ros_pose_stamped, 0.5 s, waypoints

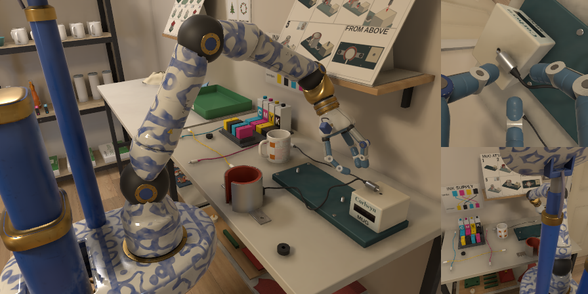R 549 -165 145, 13 -58 -81, -4 81 -59, 35, tips 0 -26 147, 22 13 147, -22 13 147. Base. Camera -66 -675 561, 39 82 -43, 89 -46 -6
pose: {position: {x: 0.5487, y: -0.1648, z: 0.1454}, orientation: {x: -0.038, y: 0.950, z: -0.306, w: 0.054}}
gripper: {position: 0.0355}
thumb: {thumb_x: 0.0000, thumb_y: -0.0258, thumb_z: 0.1466}
index: {index_x: 0.0221, index_y: 0.0129, index_z: 0.1465}
middle: {middle_x: -0.0224, middle_y: 0.0130, middle_z: 0.1465}
base: {forward: 0.0000, left: 0.0000, turn_left: 0.000}

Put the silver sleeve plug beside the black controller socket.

pose: {position: {x: 0.5612, y: -0.1760, z: 0.1460}, orientation: {x: -0.055, y: 0.942, z: -0.327, w: 0.051}}
gripper: {position: 0.0356}
thumb: {thumb_x: 0.0000, thumb_y: -0.0260, thumb_z: 0.1461}
index: {index_x: 0.0224, index_y: 0.0131, index_z: 0.1466}
middle: {middle_x: -0.0227, middle_y: 0.0134, middle_z: 0.1465}
